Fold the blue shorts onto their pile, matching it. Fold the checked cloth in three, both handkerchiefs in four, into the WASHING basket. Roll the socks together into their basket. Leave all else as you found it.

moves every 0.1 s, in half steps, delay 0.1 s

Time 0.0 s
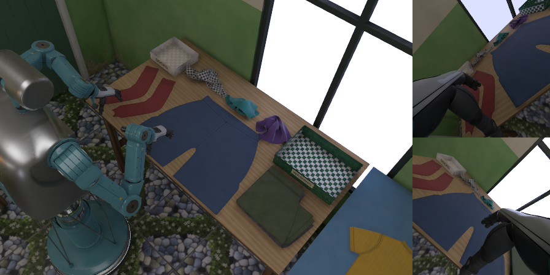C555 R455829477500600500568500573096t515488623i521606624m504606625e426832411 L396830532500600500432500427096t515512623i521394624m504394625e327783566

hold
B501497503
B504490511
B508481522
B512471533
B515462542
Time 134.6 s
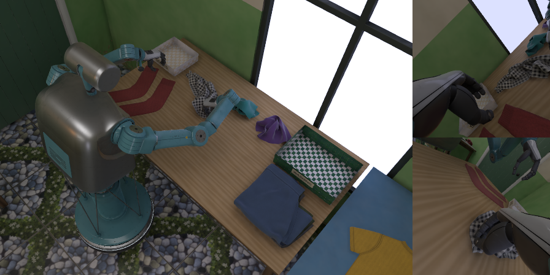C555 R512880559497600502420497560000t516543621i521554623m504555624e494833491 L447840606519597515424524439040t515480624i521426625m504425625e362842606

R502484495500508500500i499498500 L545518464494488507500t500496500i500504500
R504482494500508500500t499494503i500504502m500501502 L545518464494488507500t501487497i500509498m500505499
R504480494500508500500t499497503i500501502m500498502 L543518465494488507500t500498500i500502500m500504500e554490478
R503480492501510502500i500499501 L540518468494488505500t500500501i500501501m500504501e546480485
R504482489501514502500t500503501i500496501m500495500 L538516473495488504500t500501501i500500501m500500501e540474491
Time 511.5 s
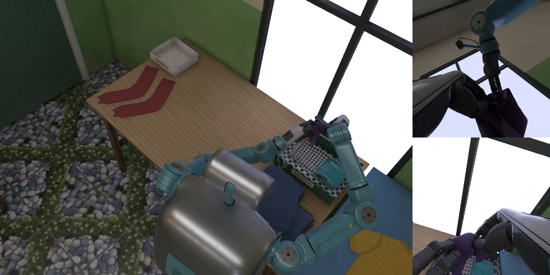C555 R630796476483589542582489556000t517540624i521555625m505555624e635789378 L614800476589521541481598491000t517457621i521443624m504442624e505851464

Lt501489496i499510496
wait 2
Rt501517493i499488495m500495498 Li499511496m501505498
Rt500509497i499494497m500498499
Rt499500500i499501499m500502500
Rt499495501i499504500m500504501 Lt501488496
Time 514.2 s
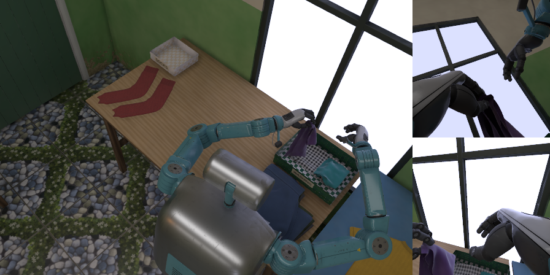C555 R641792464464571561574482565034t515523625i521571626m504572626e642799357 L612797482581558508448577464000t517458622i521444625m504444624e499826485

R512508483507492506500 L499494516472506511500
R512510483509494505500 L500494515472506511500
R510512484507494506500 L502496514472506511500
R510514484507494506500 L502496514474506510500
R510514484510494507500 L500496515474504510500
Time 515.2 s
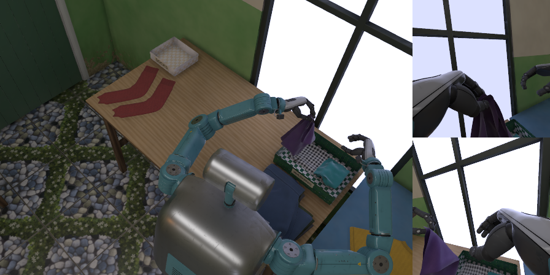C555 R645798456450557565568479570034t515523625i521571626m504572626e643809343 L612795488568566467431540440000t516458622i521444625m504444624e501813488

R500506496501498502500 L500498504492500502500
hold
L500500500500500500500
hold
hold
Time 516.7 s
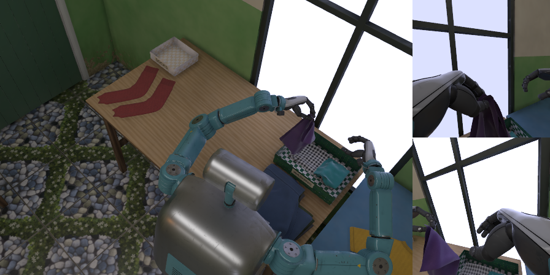C555 R645799456449556565567479571034t515523625i521571626m504572626e642809342 L612795488567565465431538438000t516458622i521444625m504444624e502813487

hold
hold
hold
hold
hold
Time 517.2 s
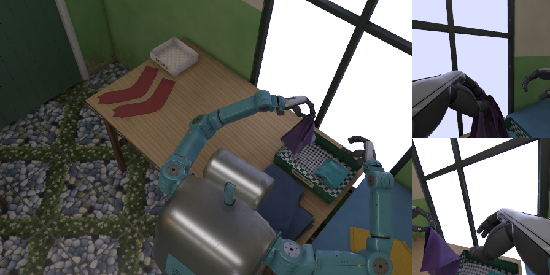C555 R645799456449556565567479571034t515523625i521571626m504572626e642809342 L612795488567565465431538438000t516458622i521444625m504444624e502813487

hold
hold
hold
hold
hold
hold
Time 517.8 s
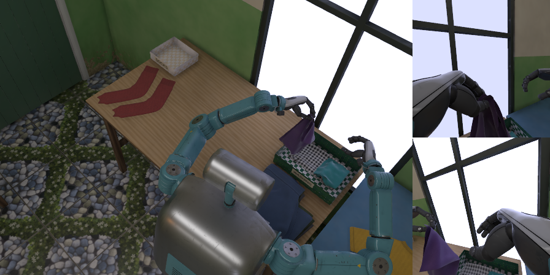C555 R645799456449556565567479571034t515523625i521571626m504572626e642809342 L612795488567565465431538438000t516458622i521444625m504444624e502813487

hold
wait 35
R498504505502504504500 L503500503500494500500
R493508510503508505500t500499500i500501500m500501500 L505500506500488500500e501490502
R489512514504512509500 L509498509500484500500e504492500
R486514517508514512500t500498500i500502500m500501500 L510498513500478500500
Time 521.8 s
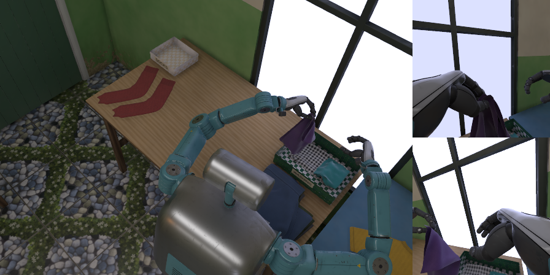C555 R644800458450553569572481567035t515522624i521572626m504572626e642810342 L614795490569565470436538434000t516458622i521444625m504444624e502812488

R485518520509516514500 L515500513500474500500
R485518520507518515500t500498500i500502500m500501500 L516500515500472500500
R483518521507518515500m500501500e497514508 L514498516500472500500
R481518522507518515500t501498500m500502500 L515498517500472500500
R481518522509520514500i500501500 L516498517500470500500
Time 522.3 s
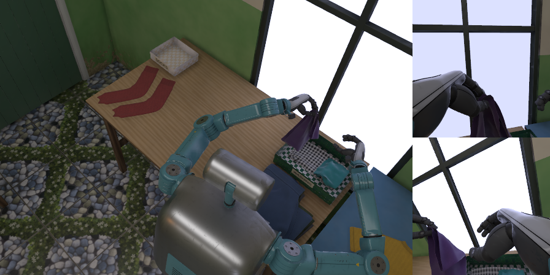C555 R640804464456542579583487554039t515520624i521574626m504574626e642814344 L617794495575565487454537420000t516458622i521444625m504444624e508811485

R483518521509520516500t500498500i500502500m500502500 L516498515500470500500
R483516521508520516500 L516498515500472500500
R481516522507518515500t500498500m500502500 L516498515501472502500
R483516521509518514500 L516498515501472502500
R487516519508516512500i500501500 L515498513502474499500
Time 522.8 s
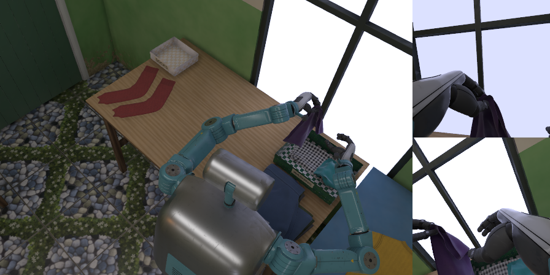C555 R636808469465532588592495539043t515518624i521576626m504576626e639822350 L621794499575566505474537411000t516458622i521444625m504444624e514810481

R488512517505514511500t500499500 L511498510502480499500
R491508513503510507500 L508500507500486500500
R494504507 L503500503500492500500
R498502501501502502500
L500500500
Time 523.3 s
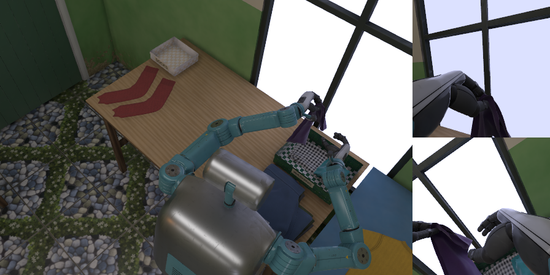C555 R634810472471526592595500530045t515517624i521577626m504577626e636829356 L624794501574565516487538408000t516458622i521444625m504444624e520807477

hold
hold
hold
hold
hold
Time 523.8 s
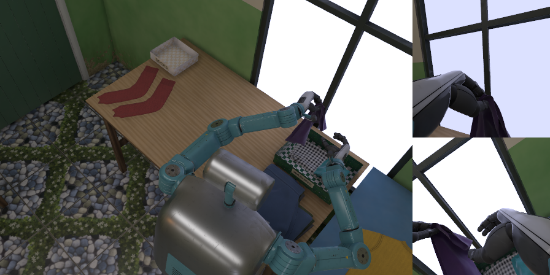C555 R634810472471526592595500530045t515517624i521577626m504577626e636829356 L624794502574565516487538408000t516458622i521444625m504444624e520807477

hold
hold
hold
hold
hold
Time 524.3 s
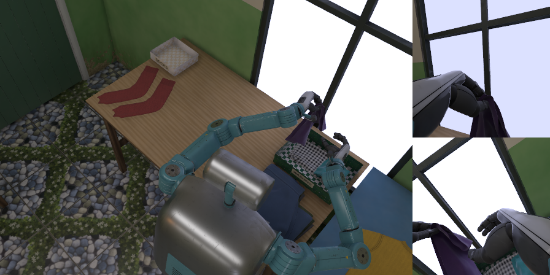C555 R634810472471526592595500530045t515517624i521577626m504577626e636829356 L624794502574565516487538408000t516458622i521444625m504444624e520807477

hold
hold
hold
hold
hold
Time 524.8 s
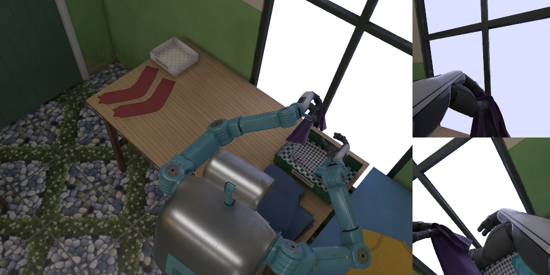C555 R634810472471526592595500530045t515517624i521577626m504577626e636829356 L624794502574565516487538408000t516458622i521444625m504444624e520807477

hold
hold
hold
hold
hold
hold
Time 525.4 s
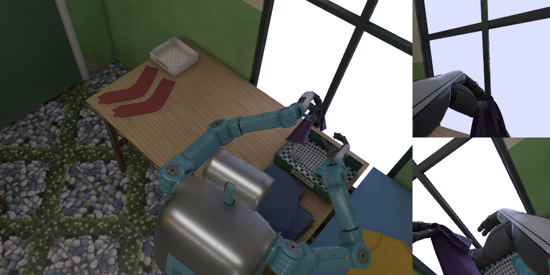C555 R634810472471526592595500530045t515517624i521577626m504577626e636829356 L624794502574565516487538408000t516458622i521444625m504444624e520807477

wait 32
R498502505501502497500
R496504511502506495500
R495508518503510492500
R492508521505514491500
R491506524504516489500e484516536
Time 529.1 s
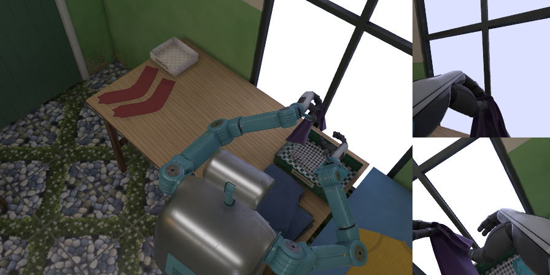C555 R633811476479525594597495523045t515517624i521577626m504577626e634833361 L624794502574565516487538408000t516458622i521444625m504444624e520807477

R492506526504514489500
R493506528504510494500
R493508528501504497500
R496508528501502497500
R497506528
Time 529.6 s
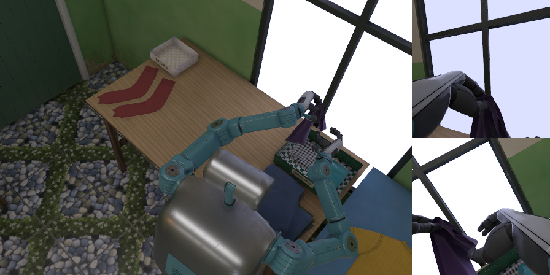C555 R632813483487524596598489516045t515517624i521577626m504577626e630835369 L624794502574565516487538408000t516458622i521444625m504444624e520807477

R496506526
R496504524
R498504519499502498500
R500502513
R502500508
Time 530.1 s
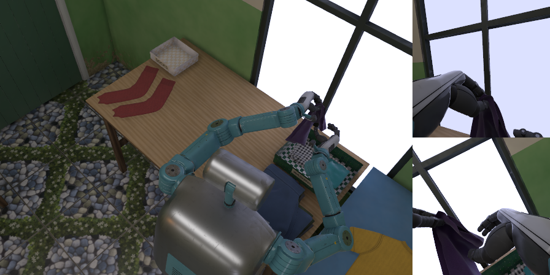C555 R631814489489525596598488515045t515517624i521577626m504577626e627836374 L624794502574565516487538408000t516458622i521444625m504444624e520807477

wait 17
Rt500502500i500498500m500498500
R498500501t500507499i500495499m500497499
Rt500504500i500496500m500495500
R499502503t500505499i500497499m500498499
Rt500499500i500500501m500499500
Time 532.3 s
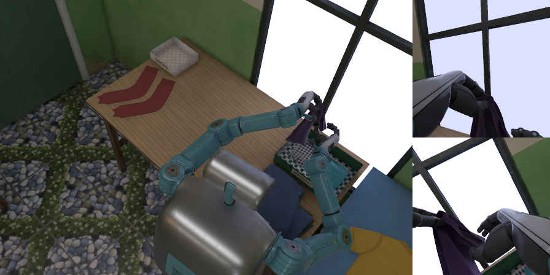C555 R631814489489525596598488515037t515522624i521573625m504573625e627836375 L624794502574565516487538408000t516458622i521444625m504444624e520807477

Rt500503500i500498500m500498500
Rt501509498i500494499m500496499
Rt500502500i500497500m500497500
Rt500503500i500496500
Rt500507499i500494499m500497500
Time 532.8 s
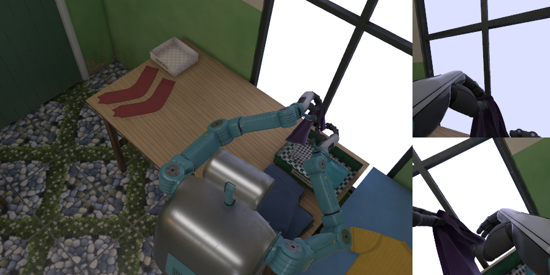C555 R631815489489525596598488515027t516527623i521569625m504570625e627836375 L624794502574565516487538408000t516458622i521444625m504444624e520807477

Rt501515496i500489497m500494498
R501500502t501517495i500488497m500493498
Rt501513496m500494498
Ri499494499m500496500
Rt500505499i499496499m500496500
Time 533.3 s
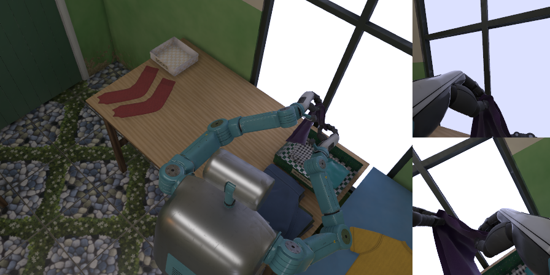C555 R631815490489525596598488515002t516543619i521557623m504562623e627836375 L624794502574565516487538408000t516458622i521444625m504444624e520807477

Rt500506499i499494499m500496500
R501500502t501507498i500493498
Rt501508498i500492498m501497500
Rt501509497i500491497m501496499
hold
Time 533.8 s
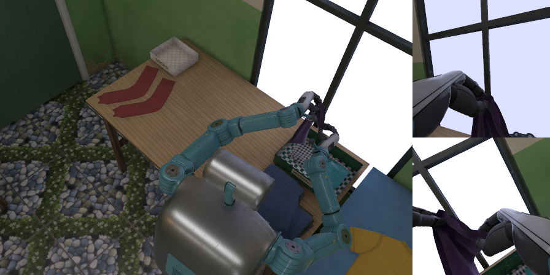C555 R631815490489525596598488515000t516543621i521556624m505558623e627836375 L624794502574565516487538408000t516458622i521444625m504444624e520807477

Rt501510496i500490496m500496499
hold
hold
Ri499489496
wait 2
Rt500511496m500497499
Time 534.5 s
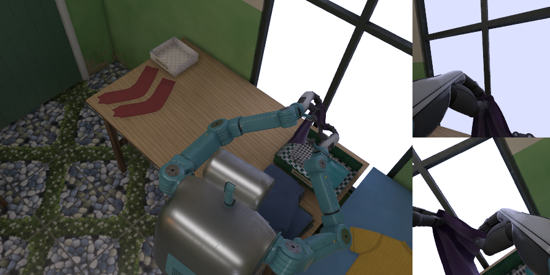C555 R631815490489525596598488515000t517543621i521556624m504555623e627836375 L624794502574565516487538408000t516458622i521444625m504444624e520807477

hold
Ri499489496
Rt500512496i499488496
Rm500497499
hold
Rt501513495i499487495m500496499
hold
Ri499486495
Rt501514494
hold
Rm500497499
Ri499486494
hold
Rt501515494
Rm501497499
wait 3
Rm500496498
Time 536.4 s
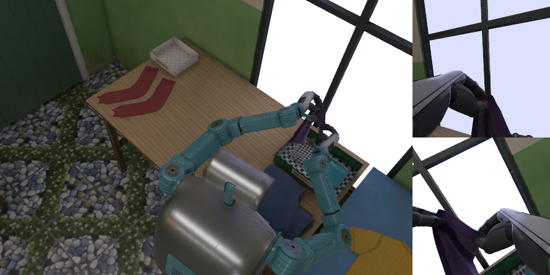C555 R632815490489525596598488515000t516543623i520556625m505553624e627836375 L624794502574565516487538408000t516458622i521444625m504444624e520807477

hold
R501498497497496499500 L497502499499504503500
R501496493494492496500 L494504501497508503500
R503494488489488494500 L491506500498512505500
R504492485486484493500i500485494e530460475 L489508496499516507500e479498516
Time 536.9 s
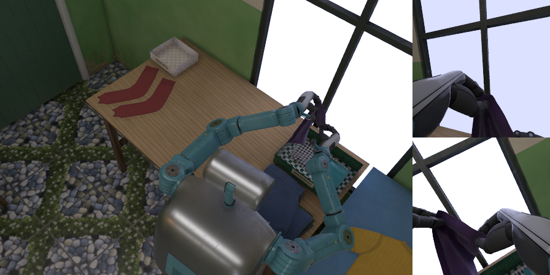C555 R632814488484529594597486520000t516543623i520556625m505553624e629833373 L622795501573567512481536409000t516458622i521444625m504444624e518808478

R505490482483482492500e534454473 L487510495497518508500
R505490482481480491500 L485512496495518509500
R502490481481478491500 L484514494495520509500
R501488482481480491500 L483514492498520510500
R498490481481480491500 L483516492498520510500
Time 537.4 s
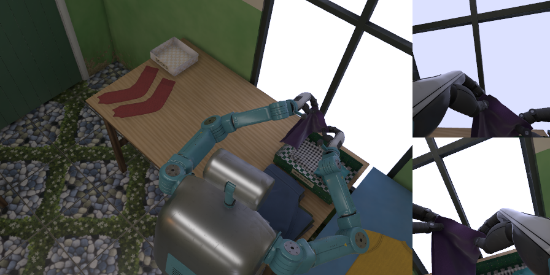C555 R632812483471546584590484539000t516543623i520556626m505553624e637822366 L618798499568573498463532413000t516458622i521444625m504444624e513808482

R497492484482480490500 L484518490498520510500
R496492482482480489500 L484520490499520512500
R494492483483480486500 L485520487499522512500
R493492481484478485500 L483522488499522512500
R492494482485478487500 L483524486501522513500
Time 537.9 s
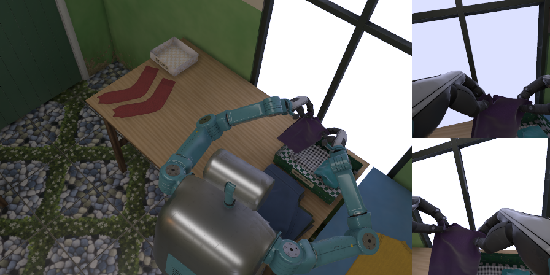C555 R630811478463562569579482558000t516543623i520556626m505553624e640813363 L614804496559579484444526422000t516458622i521444625m504444624e508810485

R490494483483482488500 L484524485501522513500
R488496484486484489500 L484524485501520511500
R490494487489486490500 L486520489500516509500
R493496490492490493500 L491514491501512506500
R497498495495494498500 L496508495
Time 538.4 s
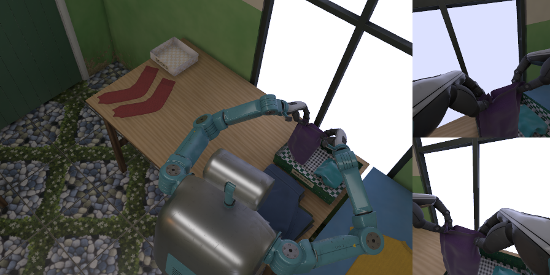C555 R627810474461573556569482571000t516543623i520556626m505552623e641807362 L610809492548584477430521432000t516458622i521444625m504444624e506811486

hold
R500498500500500500500
hold
hold
hold
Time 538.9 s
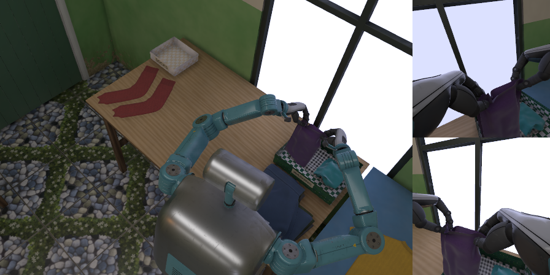C555 R627810474460573555568483571000t516543623i520556626m505552623e641807362 L609810491548584476429521433000t516458622i521444625m504444624e505811486

hold
hold
hold
hold
hold
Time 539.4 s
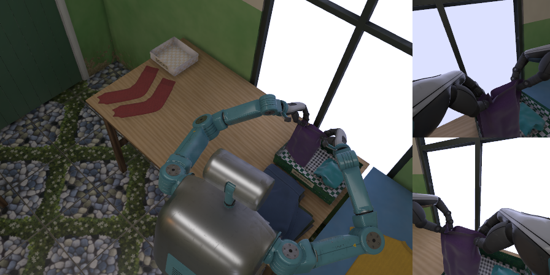C555 R627810474460573555568483571000t516543623i520556626m505552623e641807362 L610810491548584476429521433000t516458622i521444625m504444624e505811486

hold
hold
hold
hold
hold
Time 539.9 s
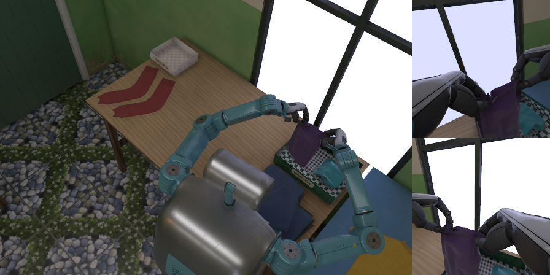C555 R627810474460573555568483571000t516543623i520556626m505552623e641807362 L610810491548584476429521433000t516458622i521444625m504444624e505811486

hold
hold
hold
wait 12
R502510499 L500508500
R502520499501500497500 L501518502503500501500
